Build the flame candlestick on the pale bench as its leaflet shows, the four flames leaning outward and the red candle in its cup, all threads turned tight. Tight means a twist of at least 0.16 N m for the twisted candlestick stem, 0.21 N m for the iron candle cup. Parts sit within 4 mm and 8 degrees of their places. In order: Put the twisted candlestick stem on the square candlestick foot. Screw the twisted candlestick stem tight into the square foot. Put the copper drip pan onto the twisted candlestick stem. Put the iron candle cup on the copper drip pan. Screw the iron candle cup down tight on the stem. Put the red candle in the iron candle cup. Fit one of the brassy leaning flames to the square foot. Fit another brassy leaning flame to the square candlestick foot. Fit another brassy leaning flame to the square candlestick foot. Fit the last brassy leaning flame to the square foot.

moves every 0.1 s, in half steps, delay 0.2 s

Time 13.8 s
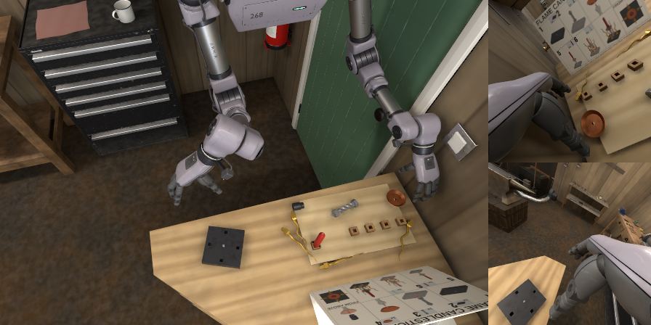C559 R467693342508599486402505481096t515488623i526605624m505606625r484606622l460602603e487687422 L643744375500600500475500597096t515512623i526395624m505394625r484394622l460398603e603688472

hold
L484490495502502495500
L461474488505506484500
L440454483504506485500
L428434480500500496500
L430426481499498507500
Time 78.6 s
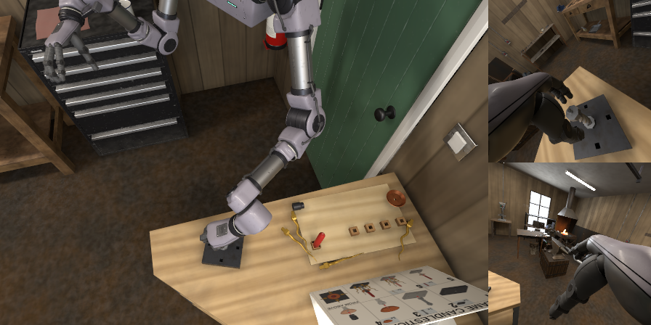C559 R381655420520583447455460420096t515488623i526605624m505606625r484606622l460602603e423686498 L480745329500600500600500507070t515495624i524409626m505411626r489460566l473462559e545681396

Li500500499
Li500501500
hold
hold
hold
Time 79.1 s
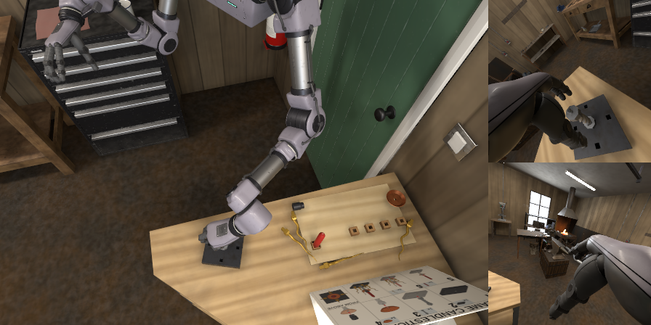C559 R381655420520583447455460420096t515488623i526605624m505606625r484606622l460602603e423686498 L480745329500600500600500507083t515502624i525404626m505404626r489460566l473462559e545681396

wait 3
L503480501502498499500
L505444502506492499500
L520432504514480497500
L536448509527462496500
L550466515535450494500
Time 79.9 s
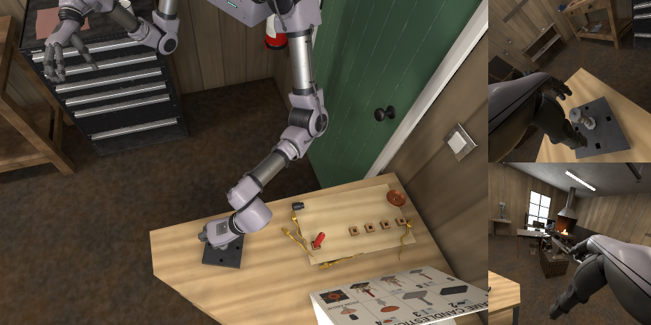C559 R381655420521583447455460420096t515488623i526605624m505606625r484606622l460602603e423686499 L481737329500600503599499511083t515502624i525404626m505404626r489460566l473462559e551679395

L558478518538446490500
L561488519537446488500
L569494521538444486500
L578500526536444482500
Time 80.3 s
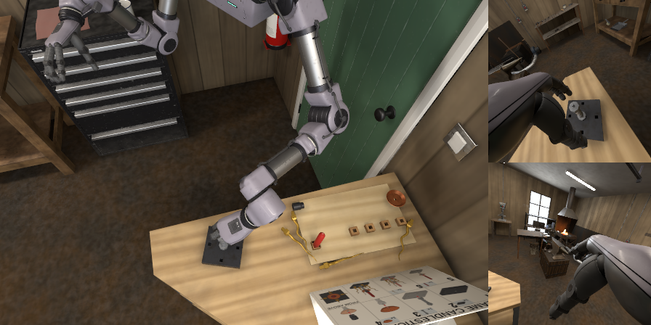C559 R381655420521583447455460420096t515488623i526605624m505606625r484606622l460602603e423686499 L492730334501596528589486544083t515502624i525404626m505404626r489460566l473462559e565672394

L584506529533446481500
L590512533532444479500
L589514531531446478500
L589518531530444476500
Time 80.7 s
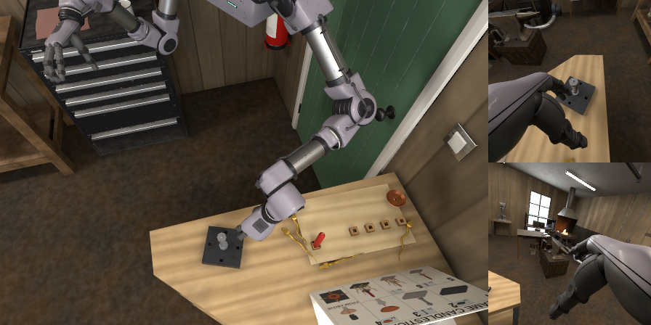C559 R381655420521583447455460420096t515488623i526605624m505606625r484606622l460602603e423686499 L509731341496586551561462569083t515502624i525404626m505404626r489460566l473462559e581659393

L591524530528442475500
L593528529524440477500
L592528528521442479500
L595528529519442475500
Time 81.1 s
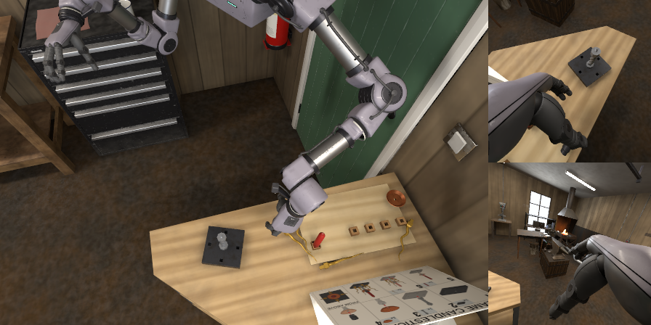C559 R381655420521583447455460420096t515488623i526605624m505606625r484606622l460602603e423686499 L529735348484575565520438576083t515502624i525404626m505404626r489460566l473462559e592645392

L597528528518442473500
L601526528515442472500
L607526527513442471500
L609524526510442470500
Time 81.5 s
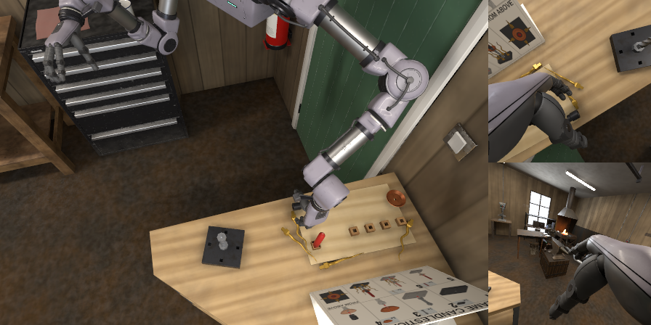C559 R381655420521583447455460420096t515488623i526605624m505606625r484606622l460602603e423686499 L549741355468570564475429565083t515502624i525404626m505404626r489460566l473462559e596632389

L609520526509442469500
L614518526507442465500
L613514524505444466500
L614512526503444465500
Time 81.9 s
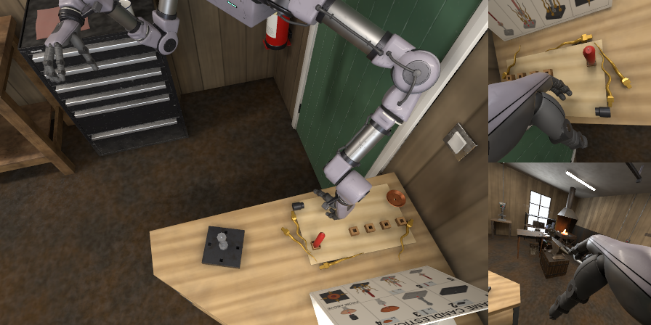C559 R381655420521583447455460420096t515488623i526605624m505606625r484606622l460602603e423686499 L573746360458574553435435539083t515502624i525404626m505404626r489460566l473462559e598625389

L615512525502444463500
L612510527500444464500
L612508527497442463500
L612506527494446461500
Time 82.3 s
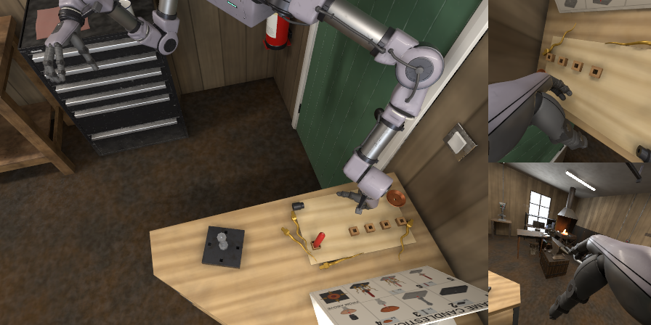C559 R381655420521583447455460420096t515488623i526605624m505606625r484606622l460602603e423686499 L597749365459584537411454505083t515502624i525404626m505404626r489460566l473462559e601626393

L607506527491448460500
L600504526488450459500
L595504524486452458500
L584508521483456462500
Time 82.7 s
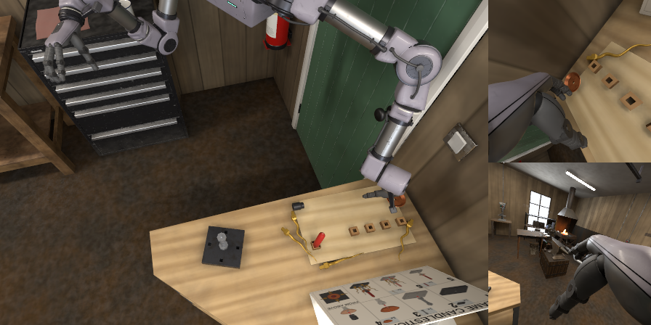C559 R381655420521583447455460420096t515488623i526605624m505606625r484606622l460602603e423686498 L622751370474595517408480467083t515502624i525404626m505404626r489460566l473462559e603632401

L572514518482460464500
L547524510487472473500
L520538504493488486500
L504538500
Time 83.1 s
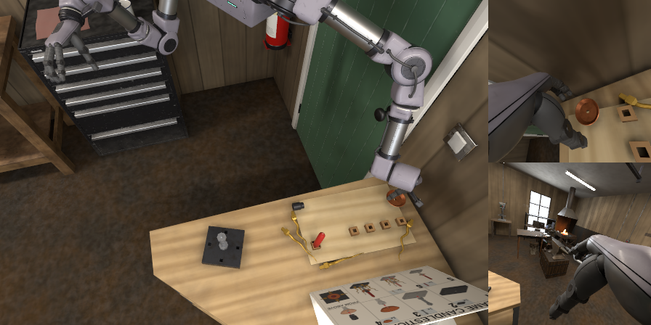C559 R381655420521583447455460420096t515488623i526605624m505606625r484606622l460602603e423686498 L640753374497600501419499441083t515502624i525404626m505404626r489460566l473462559e602643409

L498520501
L499506498500500500500
hold
hold
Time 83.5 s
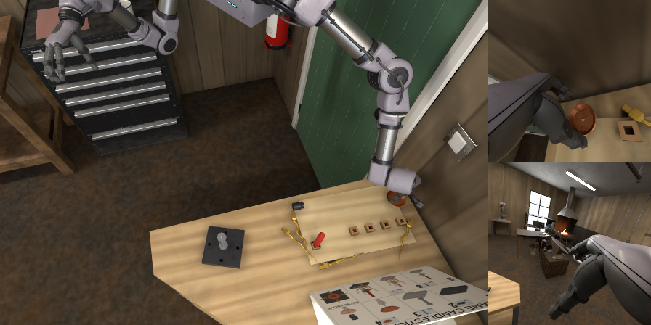C559 R381655420520583447455460420096t515488623i526605624m505606625r484606622l460602603e423686498 L642759374501600499421501438083t515502624i525404626m505404626r489460566l473462559e598651411

hold
hold
L499518503
L498538505
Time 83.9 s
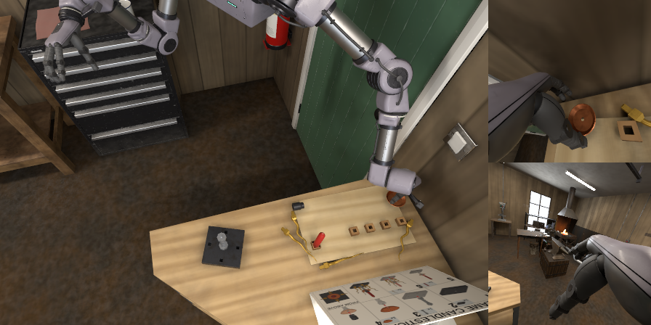C559 R381655420520583447455460420096t515488623i526605624m505606625r484606622l460602603e423686498 L642759374501600500422501438083t515502624i525404626m505404626r489460566l473462559e598651411

L496546506
L498542501
L499532498500500500500
L498526501
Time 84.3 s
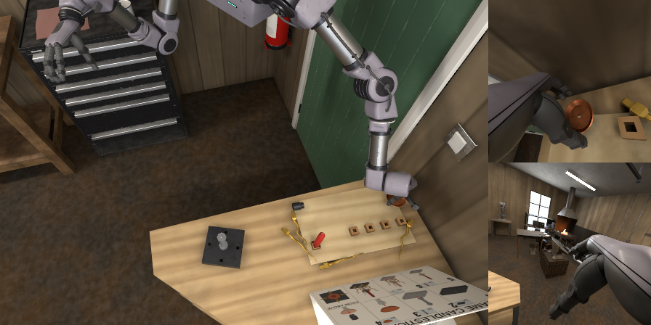C559 R381655420520583447455460420096t515488623i526605624m505606625r484606622l460602603e423686498 L642767375501600500422500438083t515502624i525404626m505404626r489460566l473462559e588662410

hold
hold
L502500499
hold
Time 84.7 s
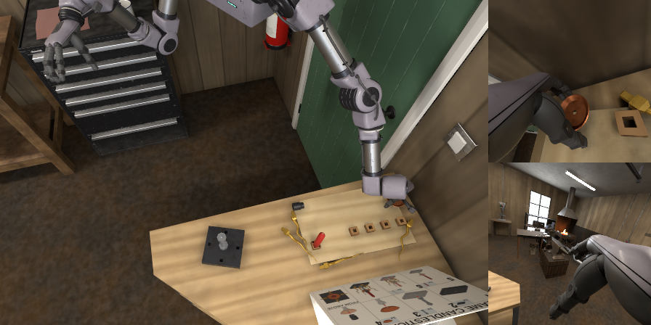C559 R381655420520583447455460420096t515488623i526605624m505606625r484606622l460602603e423686498 L641771375501600500422500438083t515502624i525404626m505404626r489460566l473462559e583667408

hold
Lt500498500m500501500
Lt500495500i500504500m500505500
Lt500492500i499507500m500508500
Lt500490500i499510500m500510500
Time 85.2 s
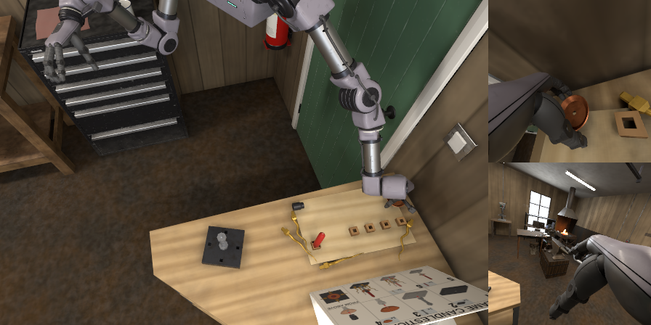C559 R381655420520583447455460420096t515488623i526605624m505606625r484606622l460602603e423686498 L641771375501600500422501438080t515500624i525405626m505406626r489460566l473462559e582667408

Lt500490500i499510500m500506500
Lt500495500i500499500m500505500
Lt500498500i500499499m500501499
Lt500493500i500502500m500503499r500500499l500500499
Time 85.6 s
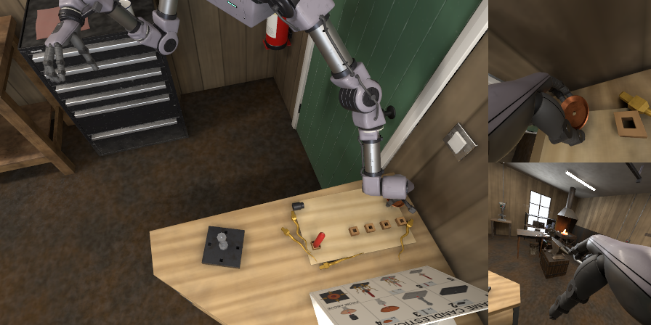C559 R381655420520583447455460420096t515488623i526605624m505606625r484606622l460602603e423686498 L641771375501600500422500438065t515494624i524412626m505415626r489460566l473462559e582667408

Lt500488500i500506500m500505499r500500497l500500497
Lt501486499m500506499
L501498502t501485499i500506500m500507499r500500497l500500498
L501494502i500507500m500507499r500500497l500500498
L502486499l500500498
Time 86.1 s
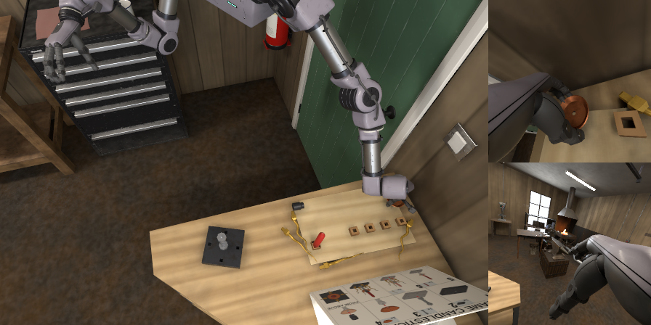C559 R381655420520583447455460420096t515488623i526605624m505606625r484606622l460602603e423686498 L641771375501600499422500438062t515492624i524414625m505415625r489460563l473462556e583667408

L501478497r500500497l500500498
L500472500l500499498
L501474502r500499497l500499498
L501480502
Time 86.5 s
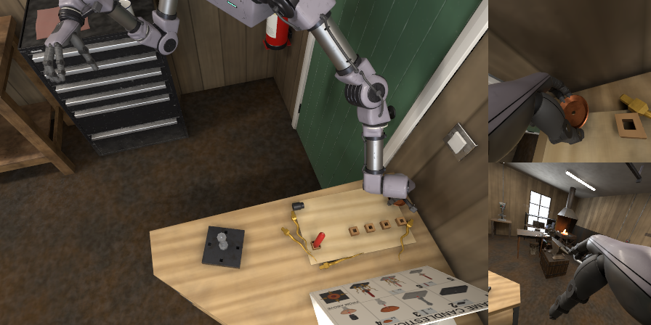C559 R381655420521583447455460420096t515488623i526605624m505606625r484606622l460602603e423686498 L641767375501600500422501438062t515491624i524413625m505416625r489460559l473462554e590661411

L500488500
Lr500499499l500499499
hold
hold
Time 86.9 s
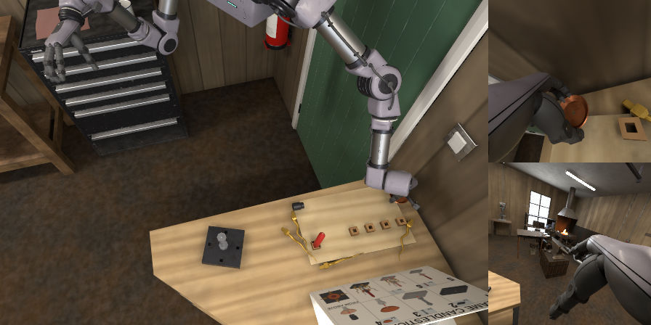C559 R381655420521583447455460420096t515488623i526605624m505606625r484606622l460602603e423686498 L641764375501600500422501438062t515491624i524413625m505416625r488459557l473461552e594657412

L489476496506510508500
L476454496514522515500
L462456495522534522500
L442470496529542530500
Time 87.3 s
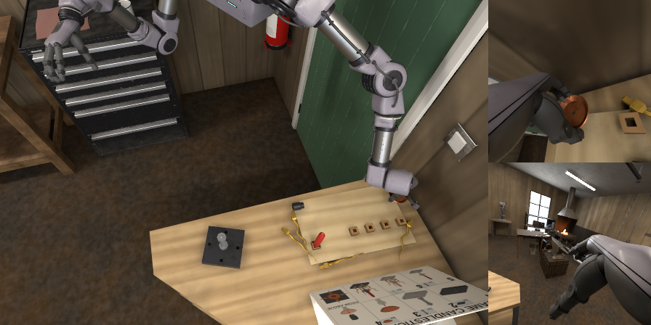C559 R381655420521583447455460420096t515488623i526605624m505606625r484606622l460602603e423686499 L639759375496600504417499444062t515491624i524413625m505416625r488458556l472460552e598650411

L431480492530546534500
L428482489530548537500
L419486487528548538500
L417486486525548537500
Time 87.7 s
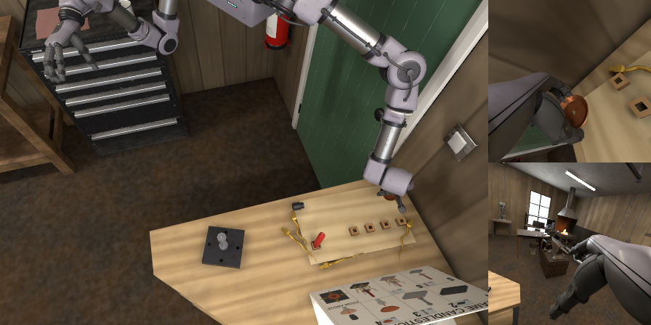C559 R381655420521583447455460420096t515488623i526605624m505606625r484606622l460602603e423686498 L624754374478593529405486473062t515491624i524413625m505416625r488458556l472460552e601640405

L412488486523548538500
L408488486521548538500
L402490484518548540500
L402490479514548542500
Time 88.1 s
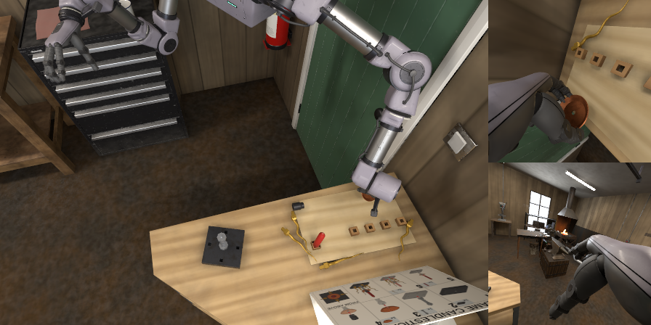C559 R381655420520583447455460420096t515488623i526605624m505606625r484606622l460602603e423686498 L605750372470578554408462504062t515491624i524413625m505416625r488458556l472460552e600637399

L402490478513548543500
L399488477511548544500
L402488478508546543500
L400488474504548543500
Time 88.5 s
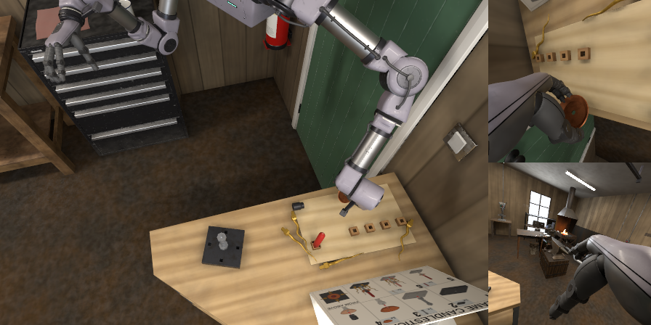C559 R381655420520583447455460420096t515488623i526605624m505606625r484606622l460602603e423686498 L583747368471563572430434529062t515491624i524413625m505416625r488458556l472460552e597640396

L400488474502548544500
L402486475502550544500
L405482476498550541500
L407480475496550542500
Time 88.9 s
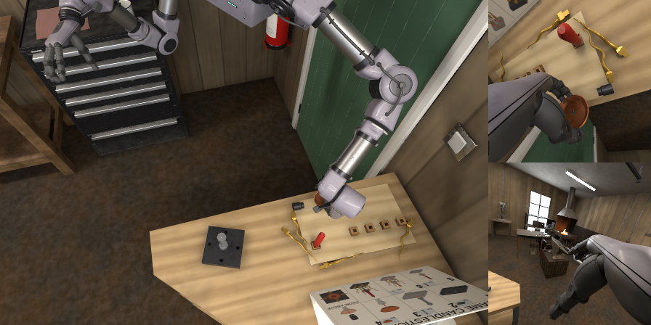C559 R381655420520583447455460420096t515488623i526605624m505606625r484606622l460602603e423686498 L562744363481553583469417546062t515491624i524413625m505416625r488458556l472460552e592647395

L409478474496552540500
L410478476496552540500
L414476476493550539500
L418474474492550538500
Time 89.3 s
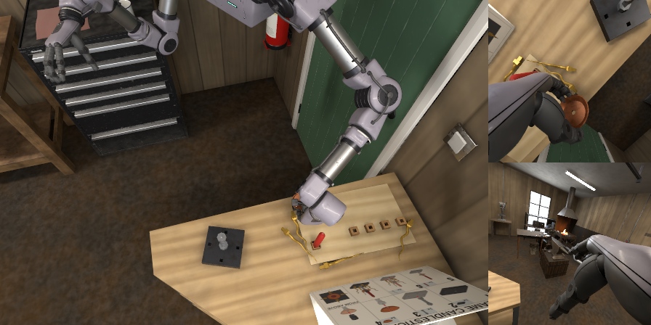C559 R381655420520583447455460420096t515488623i526605624m505606625r484606622l460602603e423686498 L543740358498553585515416552062t515491624i524413625m505416625r488458556l472460552e585656393

L419474473489550537500
L418474474488552538500
L421474472485552537500
L421476468483550538500
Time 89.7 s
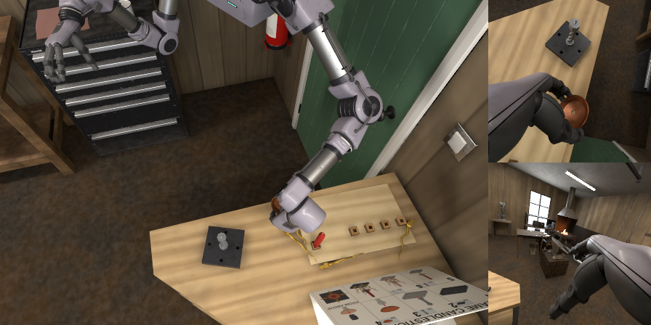C559 R381655420520583447455460420096t515488623i526605624m505606625r484606622l460602603e423686498 L526734352514561578556430545062t515491624i524413625m505416625r488458556l472460552e574663391

L423478467483550538500
L425482466482550536500
L424484464479550535500
L425486466477550534500
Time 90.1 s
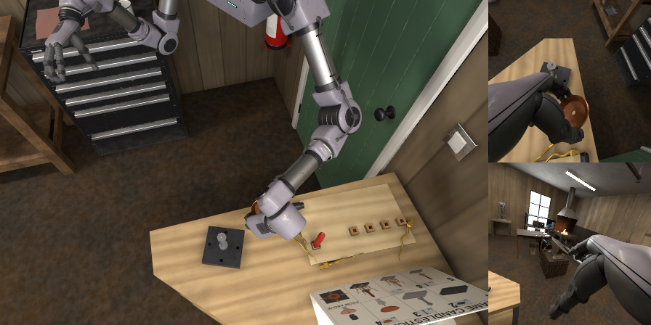C559 R381655420520583447455460420096t515488623i526605624m505606625r484606622l460602603e423686498 L509730344522576561586455525062t515491624i524413625m505416625r488458556l472460552e561669387

L434490471477550534500
L442494473478552531500
L447496475477552530500
L449500479476554528500
